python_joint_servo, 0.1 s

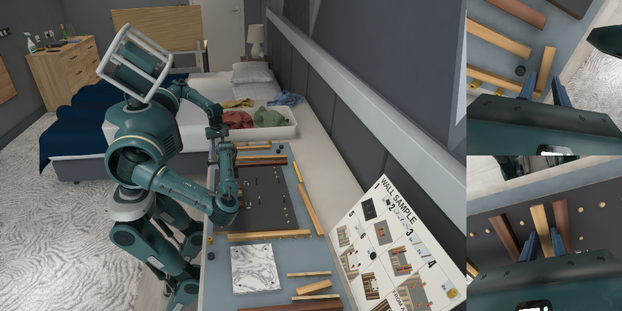R joints 64 20 -82 115 67 -98 92, 332 -20 52, 0 0 -100, 1 100 0, 27. L joints 52 83 -67 137 -104 83 -25, 291 304 75, 0 0 -100, -98 -19 0, 32. Torso joints 377. Base. Camera 352 -1030 858, 1 85 -53, 100 -4 -5
right.servo_j([1.113, 0.356, -1.431, 2.004, 1.166, -1.718, 1.597])
right.gripper.move(0.027)
left.servo_j([0.908, 1.444, -1.171, 2.393, -1.816, 1.449, -0.438])
left.gripper.move(0.032)
torso.move(0.377)
base.move(0.000, 0.000, 0.000)

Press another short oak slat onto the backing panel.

right.servo_j([1.137, 0.365, -1.400, 2.019, 1.206, -1.746, 1.597])
left.servo_j([0.876, 1.432, -1.194, 2.376, -1.862, 1.416, -0.436])
